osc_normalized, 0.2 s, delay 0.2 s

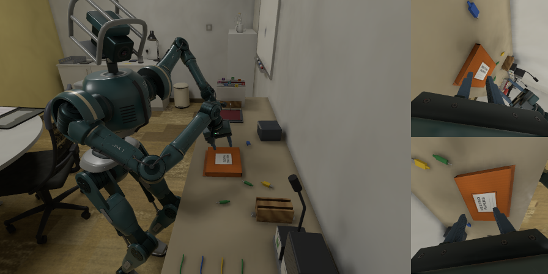R 432 146 912, 9 40 -91, -90 -36 -25, 60. L 338 349 895, 58 -51 -64, 48 -42 77, 30. Base. Camera 762 -697 1435, -39 79 -47, 90 43 -2

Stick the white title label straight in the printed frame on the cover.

done
